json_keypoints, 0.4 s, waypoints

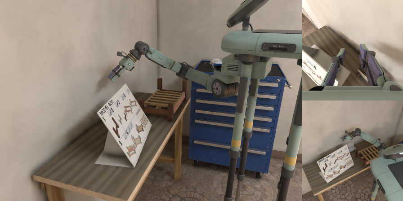R 800 268 297, 41 64 -65, 84 -54 0, 38. Base. Camera -118 1240 660, 52 -77 -36, -83 -55 -2
{"arm": {"points": [750.7, 190.3, 374.6, 775.3, 283.1, 297.0, 824.3, 252.0, 297.0]}, "base": [0.0, 0.0, 0.000]}

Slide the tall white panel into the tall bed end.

{"arm": {"points": [750.4, 190.6, 375.6, 775.1, 282.8, 297.4, 823.9, 251.6, 297.5]}, "base": [15.2, -68.4, 0.000]}
